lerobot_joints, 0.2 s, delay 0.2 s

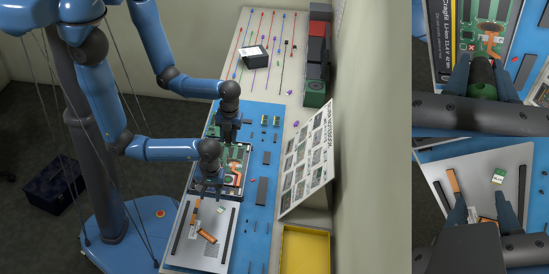R joints 5 0 105 0 -105 -95, 434 -248 111, 0 0 -100, 100 -1 0, 44. L joints -30 15 97 0 -112 -63, 458 -6 167, 0 0 -100, 100 -6 0, 33. Torso joints 834. Base. Camera 618 -1194 1259, -15 73 -67, 98 19 -1
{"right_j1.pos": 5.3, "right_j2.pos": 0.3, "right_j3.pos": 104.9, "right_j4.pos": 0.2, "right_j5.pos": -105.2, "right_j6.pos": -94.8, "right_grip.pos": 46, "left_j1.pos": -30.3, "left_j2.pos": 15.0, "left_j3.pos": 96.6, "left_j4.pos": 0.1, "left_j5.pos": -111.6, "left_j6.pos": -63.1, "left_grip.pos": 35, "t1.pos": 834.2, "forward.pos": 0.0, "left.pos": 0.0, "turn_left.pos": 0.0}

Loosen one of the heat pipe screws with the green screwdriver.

{"right_j1.pos": 5.3, "right_j2.pos": 0.4, "right_j3.pos": 104.9, "right_j4.pos": 0.2, "right_j5.pos": -105.2, "right_j6.pos": -94.9, "right_grip.pos": 46, "left_j1.pos": -30.2, "left_j2.pos": 15.2, "left_j3.pos": 95.7, "left_j4.pos": -0.1, "left_j5.pos": -111.2, "left_j6.pos": -7.6, "left_grip.pos": 26, "t1.pos": 834.0, "forward.pos": 0.0, "left.pos": -0.1, "turn_left.pos": 0.0}
